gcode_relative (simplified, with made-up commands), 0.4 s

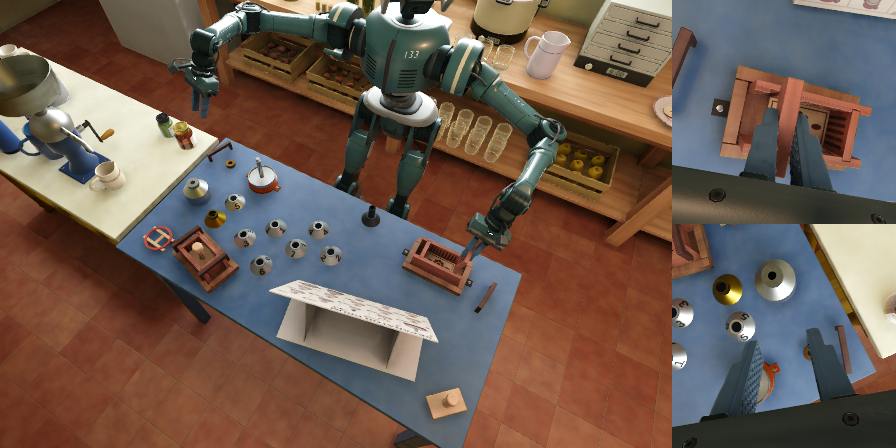R 540 -465 319, 39 -11 -91, -29 -96 -1, 37. L 515 461 154, 43 -19 -88, -2 -98 21, 11. Base. Camera 1164 370 1152, -47 -26 -85, -48 88 0

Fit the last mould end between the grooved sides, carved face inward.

T2 G91 G1 X-0.2 Y0.9 Z-8.6 A-0.2 B-0.1 C0.0 S7.3
